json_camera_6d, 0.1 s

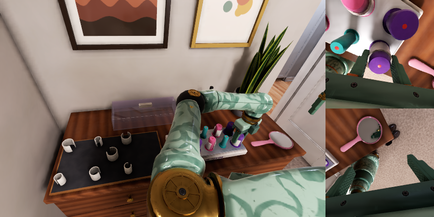R 659 17 644, -6 76 64, 99 11 -4, 110. L 350 137 744, -6 76 64, 89 -25 38, 44. Base. Camera 638, 6 -76 -64
{"right": {"position": [0.659, 0.017, 0.644], "rotation": [0.102, -0.636, 0.765, 0.993, 0.111, -0.041], "gripper": 0.110}, "left": {"position": [0.350, 0.137, 0.744], "rotation": [-0.449, -0.598, 0.664, 0.891, -0.247, 0.381], "gripper": 0.044}, "base": [0.000, 0.000, 0.000]}

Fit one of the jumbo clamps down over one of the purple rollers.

{"right": {"position": [0.660, 0.016, 0.645], "rotation": [0.102, -0.635, 0.766, 0.993, 0.111, -0.040], "gripper": 0.110}, "left": {"position": [0.350, 0.139, 0.747], "rotation": [-0.449, -0.598, 0.664, 0.891, -0.246, 0.381], "gripper": 0.057}, "base": [0.000, 0.000, 0.000]}
